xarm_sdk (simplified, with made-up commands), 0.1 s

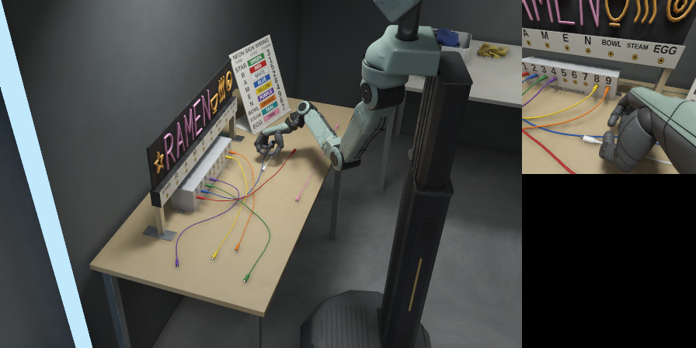R 479 -387 896, 19 45 -87, 94 -33 4, 2, tips 22 41 128, 24 72 131, 8 52 89, -14 48 79. Base. Camera 323 1687 2305, 7 -81 -59, -100 -9 0
arm.set_servo_cartesian([478.7, -386.8, 895.9, 177.6, -29.6, 71.6])
arm.set_gripper_position(17)
arm.move_thumb(22.0, 40.8, 128.4)
arm.move_index(24.2, 72.5, 131.0)
arm.move_middle(7.9, 52.0, 89.5)
arm.move_ring(-13.6, 48.2, 79.4)
base.move(0.0, 0.0, 0.0)

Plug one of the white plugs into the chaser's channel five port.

arm.set_servo_cartesian([478.3, -384.0, 883.7, 177.2, -29.3, 72.9])
arm.set_gripper_position(16)
arm.move_thumb(22.1, 40.3, 128.4)
arm.move_index(23.4, 71.9, 131.7)
arm.move_middle(7.9, 51.8, 89.5)
arm.move_ring(-13.6, 48.2, 79.0)
